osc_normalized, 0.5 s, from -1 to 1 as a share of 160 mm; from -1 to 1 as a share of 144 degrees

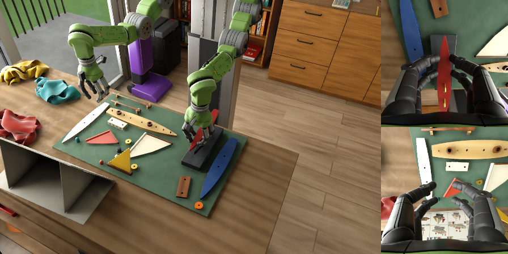R 542 -238 179, -1 0 -100, -1 100 0, 30, tips 18 -23 147, 18 23 146, -18 23 146, -18 -22 147. L 527 206 129, -1 -4 -100, 0 -100 4, 15, tips 19 15 146, 18 -16 146, -18 -21 146, -18 20 147. Base. Camera 1243 534 935, -65 -32 -69, -45 89 1

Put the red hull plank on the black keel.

[0.000, 0.000, 0.000, 0.000, 0.000, 0.000, 0.53, 0.000, 0.000, 0.000, 0.000, 0.000, 0.000, 0.000, 0.000, 0.000, 0.000, 0.000, 0.000, 0.002, 0.003, -0.166, 0.000, 0.000, 0.000, 0.99, 0.000, 0.000, 0.000, 0.000, 0.000, 0.000, 0.000, 0.000, 0.000, 0.000, 0.000, 0.000, 0.000, 0.000, 0.000]
